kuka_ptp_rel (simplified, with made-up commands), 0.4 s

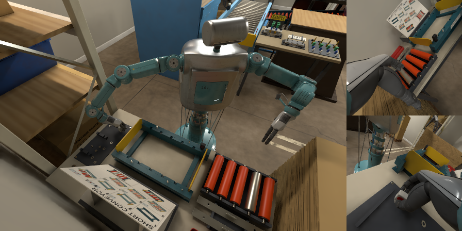R joints 40 82 -65 49 137 -88 -116, 268 -601 40, -19 6 -98, 31 95 0, 29, tips 15 25 124, 21 69 125, 4 69 125. L joints 72 63 -50 114 85 -73 2, 480 240 247, 0 0 -100, -70 71 0, 96, tips 15 12 123, 21 -106 124, 4 -106 125. Torso joints 305. Base. Camera 943 -273 941, -65 3 -76, 3 100 1

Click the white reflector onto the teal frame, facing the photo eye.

R: PTP_REL {A1 -0.25, A2 -0.02, A3 -0.05, A4 0.01, A5 0.17, A6 0.18, A7 -0.17}
R: GRIP(18.9)
R: SET_thumb({thumb_x 0.2, thumb_y 4.0, thumb_z 0.0})
R: SET_index({index_x 0.0, index_y -3.3, index_z 0.0})
R: SET_middle({middle_x 0.0, middle_y -6.6, middle_z 0.1})
